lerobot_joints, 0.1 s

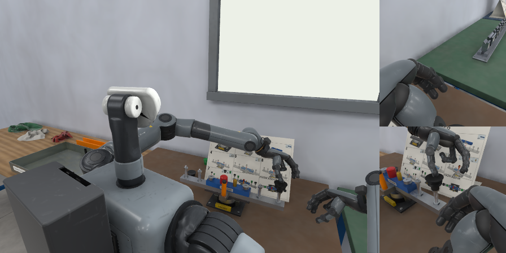R joints 6 66 21 100 114 -91 -1, 473 -375 164, -30 53 -79, 87 50 1, 33, tips 16 22 123, 26 71 125, 6 71 124, -13 40 66. L joints 105 21 -91 71 111 -29 50, 608 -257 188, -28 -51 -81, -86 50 -1, 62, tips 20 -7 123, 27 -86 125, 6 -86 125, -13 -40 67. Torso joints 590. Base. Camera -213 -370 648, 76 56 -31, 59 -81 -1
{"right_j1.pos": 6.0, "right_j2.pos": 66.0, "right_j3.pos": 20.7, "right_j4.pos": 100.4, "right_j5.pos": 113.6, "right_j6.pos": -91.0, "right_j7.pos": -1.0, "right_grip.pos": 34, "right_thumb_x.pos": 16.4, "right_thumb_y.pos": 21.9, "right_thumb_z.pos": 123.3, "right_index_x.pos": 25.7, "right_index_y.pos": 71.0, "right_index_z.pos": 124.6, "right_middle_x.pos": 5.6, "right_middle_y.pos": 71.1, "right_middle_z.pos": 124.4, "right_ring_x.pos": -13.1, "right_ring_y.pos": 40.4, "right_ring_z.pos": 66.4, "left_j1.pos": 105.2, "left_j2.pos": 20.8, "left_j3.pos": -90.7, "left_j4.pos": 71.1, "left_j5.pos": 110.6, "left_j6.pos": -29.2, "left_j7.pos": 49.7, "left_grip.pos": 65, "left_thumb_x.pos": 19.9, "left_thumb_y.pos": -6.9, "left_thumb_z.pos": 123.5, "left_index_x.pos": 27.1, "left_index_y.pos": -85.6, "left_index_z.pos": 124.9, "left_middle_x.pos": 5.6, "left_middle_y.pos": -85.9, "left_middle_z.pos": 124.8, "left_ring_x.pos": -13.1, "left_ring_y.pos": -40.4, "left_ring_z.pos": 66.7, "t1.pos": 590.2, "forward.pos": 0.0, "left.pos": 0.0, "turn_left.pos": 0.0}

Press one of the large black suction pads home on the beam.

{"right_j1.pos": 6.6, "right_j2.pos": 66.0, "right_j3.pos": 20.1, "right_j4.pos": 99.6, "right_j5.pos": 113.5, "right_j6.pos": -91.2, "right_j7.pos": -1.4, "right_grip.pos": 34, "right_thumb_x.pos": 16.5, "right_thumb_y.pos": 22.0, "right_thumb_z.pos": 123.3, "right_index_x.pos": 25.5, "right_index_y.pos": 71.0, "right_index_z.pos": 124.7, "right_middle_x.pos": 5.6, "right_middle_y.pos": 71.0, "right_middle_z.pos": 124.4, "right_ring_x.pos": -13.4, "right_ring_y.pos": 40.7, "right_ring_z.pos": 66.2, "left_j1.pos": 104.1, "left_j2.pos": 19.7, "left_j3.pos": -92.0, "left_j4.pos": 70.5, "left_j5.pos": 110.1, "left_j6.pos": -27.7, "left_j7.pos": 49.5, "left_grip.pos": 64, "left_thumb_x.pos": 16.4, "left_thumb_y.pos": -6.8, "left_thumb_z.pos": 123.4, "left_index_x.pos": 27.2, "left_index_y.pos": -85.7, "left_index_z.pos": 124.8, "left_middle_x.pos": 5.6, "left_middle_y.pos": -86.4, "left_middle_z.pos": 124.8, "left_ring_x.pos": -13.3, "left_ring_y.pos": -40.4, "left_ring_z.pos": 66.1, "t1.pos": 589.8, "forward.pos": 0.0, "left.pos": 0.0, "turn_left.pos": 0.0}
